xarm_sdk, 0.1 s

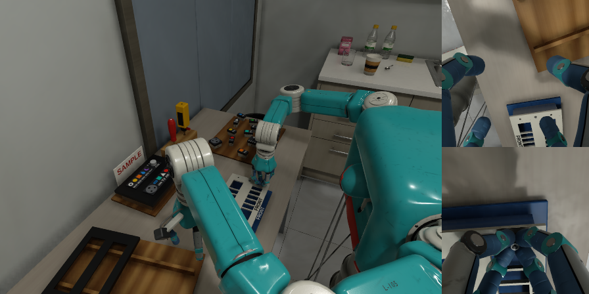R 389 -137 65, 1 -1 -100, -50 86 -1, 5, tips 0 -10 123, 9 0 124, 0 9 124, -10 0 124. L 492 269 247, -1 -1 -100, 91 40 -1, 76, tips 0 45 123, 44 0 123, 0 -45 123, -44 0 123. Base. Camera 349 615 757, 20 -78 -59, -97 -25 0
right.set_servo_cartesian([389.3, -136.6, 64.9, -179.4, 0.0, -149.8])
right.set_gripper_position(37)
right.move_thumb(0.0, -9.6, 123.4)
right.move_index(9.0, 0.0, 123.7)
right.move_middle(0.0, 9.2, 123.6)
right.move_ring(-9.8, 0.0, 123.9)
left.set_servo_cartesian([491.8, 269.4, 246.6, -179.5, 0.2, 113.8])
left.set_gripper_position(514)
left.move_thumb(0.0, 44.9, 123.2)
left.move_index(44.1, 0.0, 123.1)
left.move_middle(0.0, -44.8, 123.1)
left.move_ring(-44.3, 0.0, 123.2)
base.move(0.0, 0.0, 0.0)

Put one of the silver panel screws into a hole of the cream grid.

right.set_servo_cartesian([389.5, -137.3, 64.2, -179.4, 0.0, -149.8])
right.set_gripper_position(50)
right.move_thumb(0.0, -11.1, 123.3)
right.move_index(10.5, 0.0, 123.6)
right.move_middle(0.0, 10.7, 123.5)
right.move_ring(-11.3, 0.0, 123.9)
left.set_gripper_position(515)
left.move_thumb(0.0, 44.2, 123.0)
left.move_index(44.4, 0.0, 123.1)
left.move_middle(0.0, -45.1, 123.1)
left.move_ring(-44.6, 0.0, 123.2)
base.move(0.2, 0.0, 0.0)
